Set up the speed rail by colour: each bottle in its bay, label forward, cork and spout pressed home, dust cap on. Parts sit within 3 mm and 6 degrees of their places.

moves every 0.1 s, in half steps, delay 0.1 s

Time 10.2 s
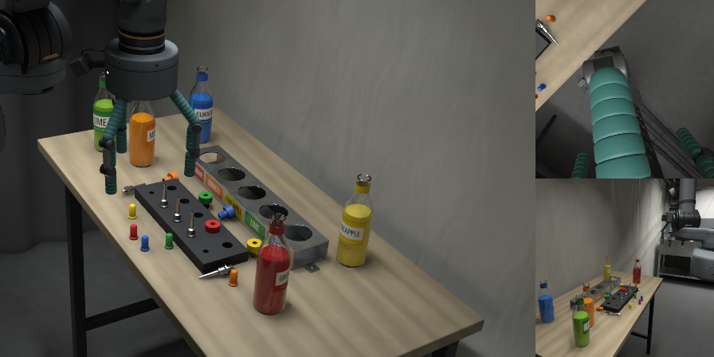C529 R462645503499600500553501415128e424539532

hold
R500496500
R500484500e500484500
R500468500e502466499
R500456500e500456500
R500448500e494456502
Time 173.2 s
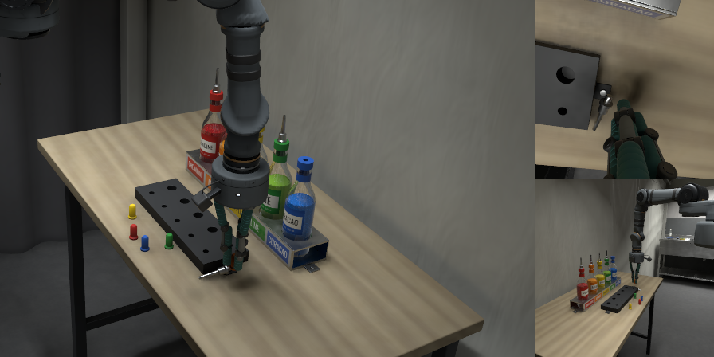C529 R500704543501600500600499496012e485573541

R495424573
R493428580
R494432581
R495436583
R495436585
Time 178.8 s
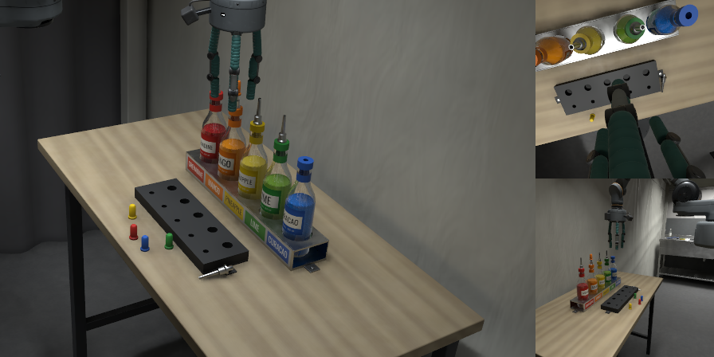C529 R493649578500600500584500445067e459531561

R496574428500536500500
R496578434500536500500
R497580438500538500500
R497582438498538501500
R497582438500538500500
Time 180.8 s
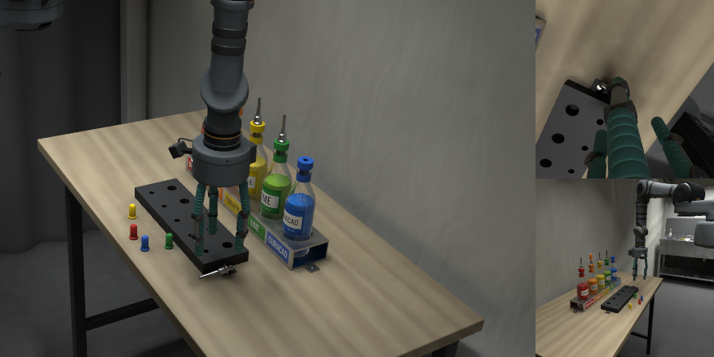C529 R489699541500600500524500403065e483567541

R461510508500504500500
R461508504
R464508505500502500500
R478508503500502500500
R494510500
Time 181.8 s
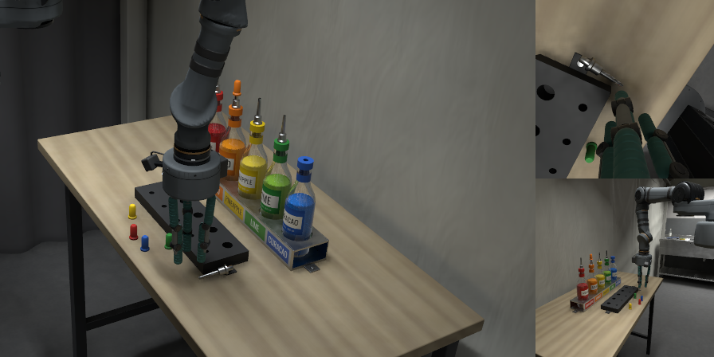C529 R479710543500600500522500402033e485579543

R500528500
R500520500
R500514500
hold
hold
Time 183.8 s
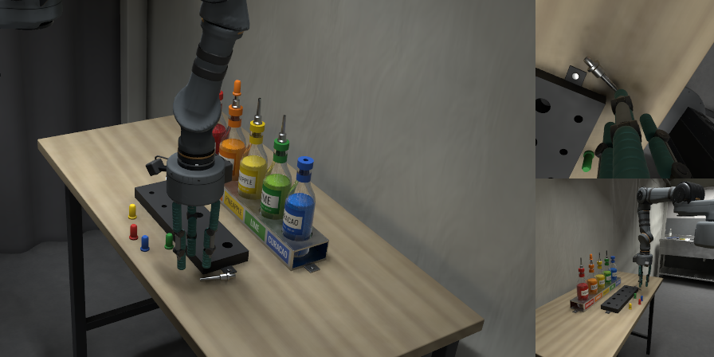C529 R483705540501600500516500401044e484570539

R547468496501524502500
R530482497500514500500
hold
hold
hold
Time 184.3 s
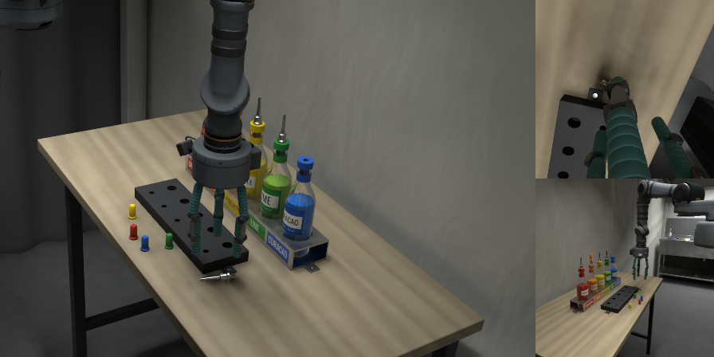C529 R491699539500600500502500400068e483566539

R500502500500500500460
R500500500500500500460
R500500500500500500460
R500500500500500500463
hold
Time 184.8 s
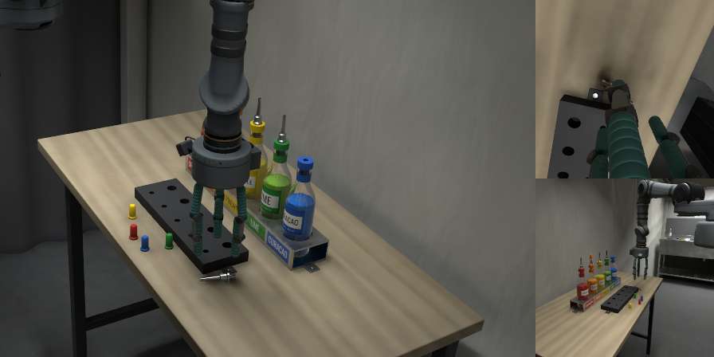C529 R491699539500600500503500400053e483567539

hold
hold
hold
R500510500500502500500
R500526500
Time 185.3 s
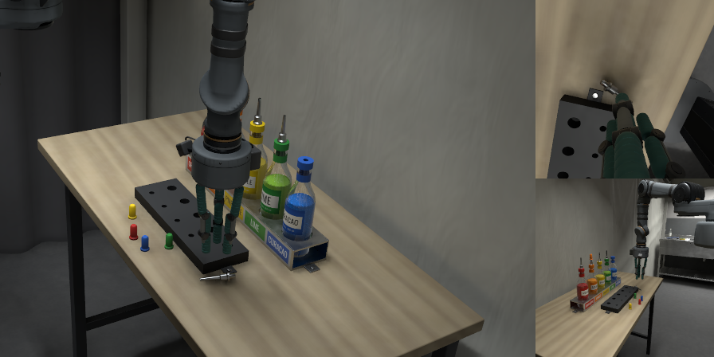C529 R491699539500600500502500400027e483567539

R503540501500502500500
R501546502
R500546500
R500542500
R500534500
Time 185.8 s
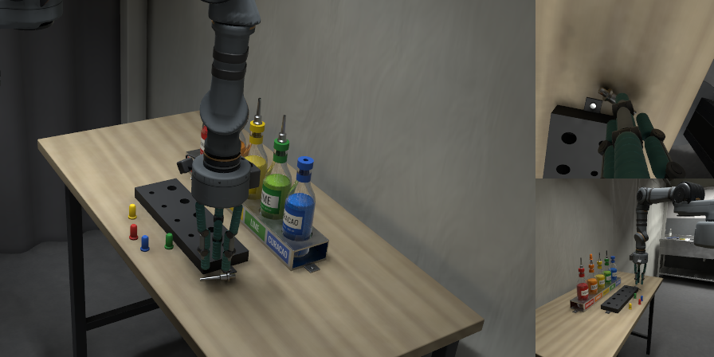C529 R491710539500600500501500400027e485579539

R500528500
R500522500
R500518500
R502512499
R499506498
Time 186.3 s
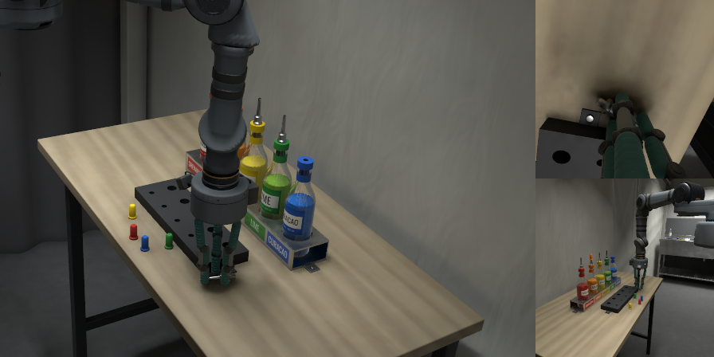C529 R491717539500600500501500400027e485585539

R500502500500500500494
R501502502
hold
hold
hold
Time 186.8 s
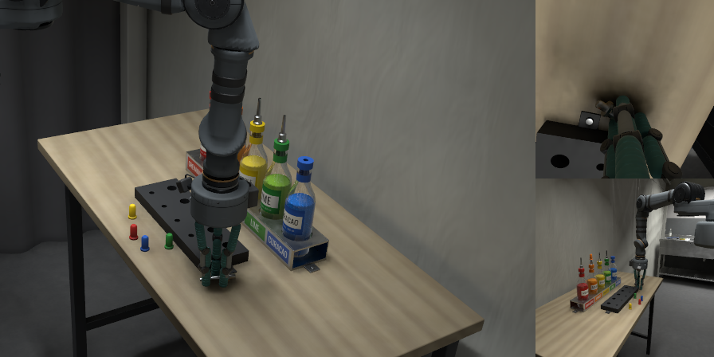C529 R491718539500600500501500400021e485586539

R500500500500500500486
hold
hold
hold
hold
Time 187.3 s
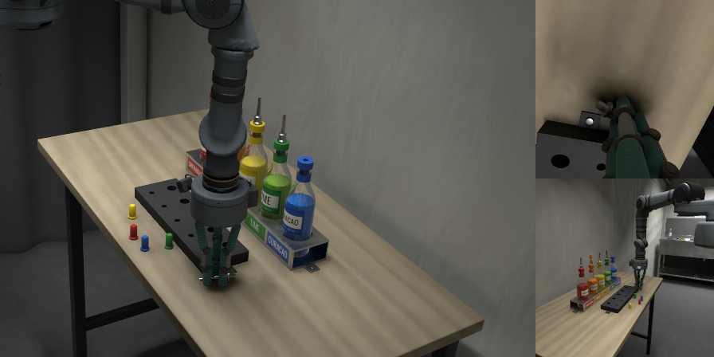C529 R491718539500600500501500400016e485586539

hold
hold
hold
R500490500
R500478500499498498500
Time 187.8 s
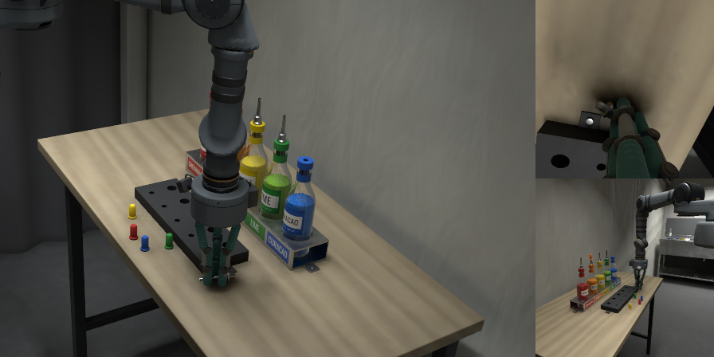C529 R491718539500600500501500400015e485585539

R506464498499494496500
R515456495498488494500
R533454492498474488500
R549454489496460480500
R565452486493448471500
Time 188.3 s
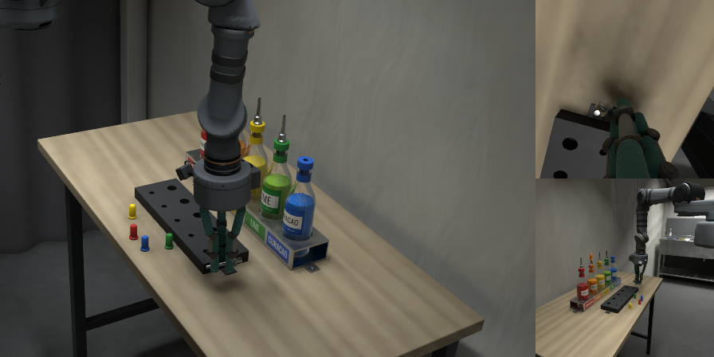C529 R497707538508600499517498401015e485573538

R579448486489436464500
R586440488482430462500
R589434489477428459500
R584432493472426458500
R579430498470428457500
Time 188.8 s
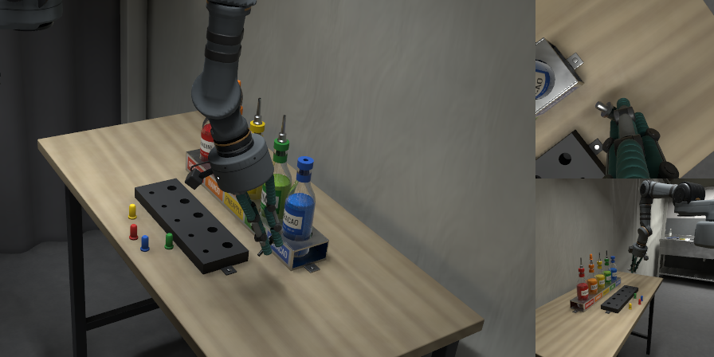C529 R519690535543590501567469433015e483564533

R571432507467430456500
R564436518465430456500
R554440527463434455500
R546444534462436453500
R536448543461436449500
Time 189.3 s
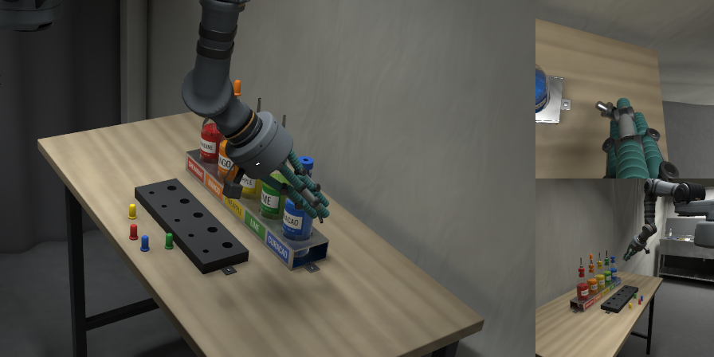C529 R537673539572568514568427500015e482564528

R527450546459440448500
R517454547458442446500
R507458550459446444500
R495462552458450438500
R485466553459454435500
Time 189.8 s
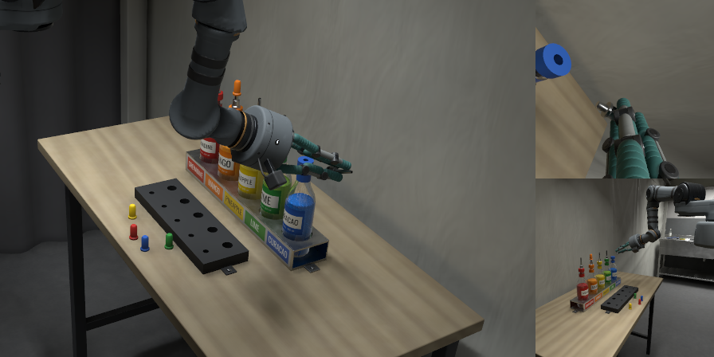C529 R542659552585536538510418556015e483576522

R472470553460456431500
R463476549462462430500
R458484540464470432500
R458492532468478437500
R460502521475484447500
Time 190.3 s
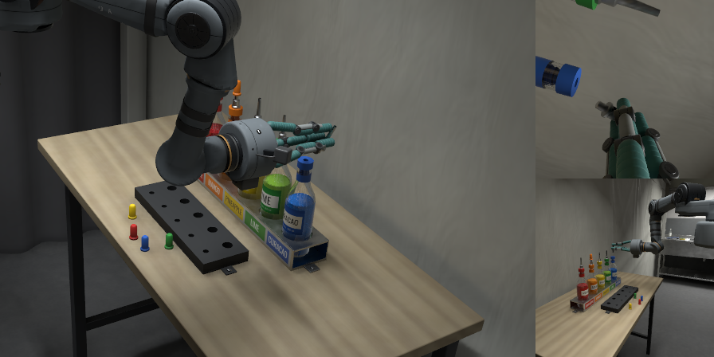C529 R534653565579501561444460573015e481596517

R470510511482490462500
R483512505488496476500
R491510505494498487500
hold
hold
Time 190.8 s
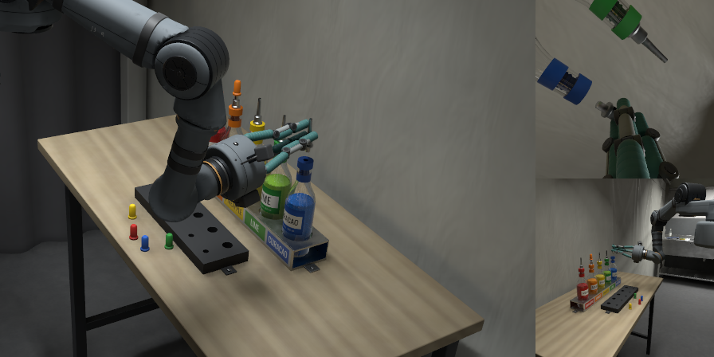C529 R528655568573487567432487572015e479606516

R500500500
hold
R500502500
R499508503
R499516504
